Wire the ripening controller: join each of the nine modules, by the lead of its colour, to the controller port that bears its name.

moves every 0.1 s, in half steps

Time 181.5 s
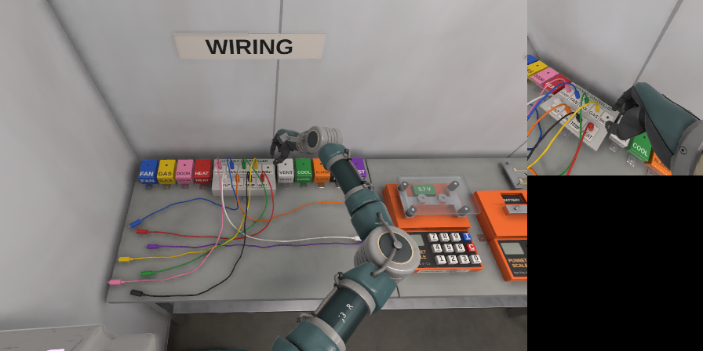C558 R517693390464593490477502597013t515527624i515567626m506543574r490540566l478539559e564642293

R550462421505506464500
R551468419503504464500
R555476417504504462500
R557484418504504462500
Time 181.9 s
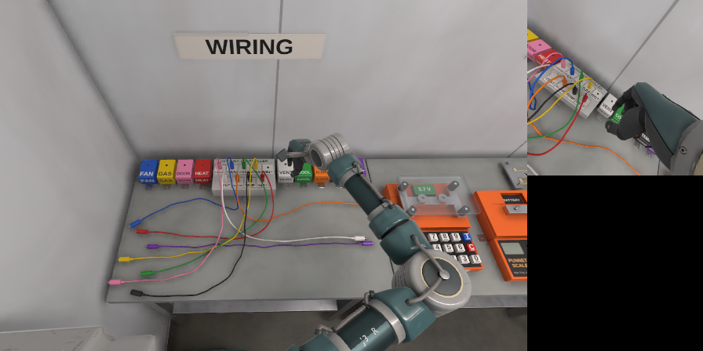C558 R529686374489599494482504598013t515527624i515567626m506543574r490540566l478539559e575634279

R559492417505506464500
R560500419505506464500
R561506421504504462500
R561514423502504462500
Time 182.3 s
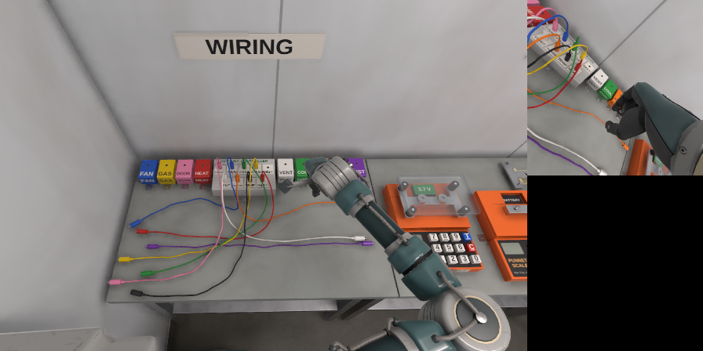C558 R543686357516599498487504599013t515527624i515567626m506543574r490540566l478539559e582632264

R563524427503506464500
R564530430505506464500
R564536435504506462500
R561544438504506462500
